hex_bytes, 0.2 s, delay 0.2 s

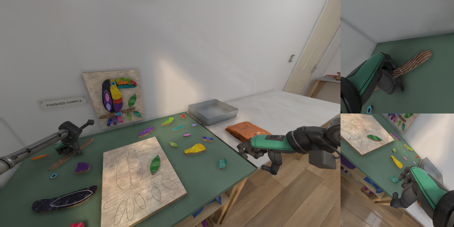R 282 340 256, 0 100 0, -61 0 79, 25, tips 16 20 106, 17 75 108, 6 43 74, -10 40 66, -21 39 60. L -529 493 447, -1 100 -1, 94 0 -34, 19, tips 16 -23 106, 17 -70 107, 6 -44 74, -10 -40 66, -21 -39 60. Base. Camera 1288, 0 48 88, 100 1 0

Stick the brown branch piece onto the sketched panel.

800800800800800800BE08008008008008008008008008008008008008008008007FF7FC8068068067FCFA38007B380080D854803800800800800800800800800800800800800
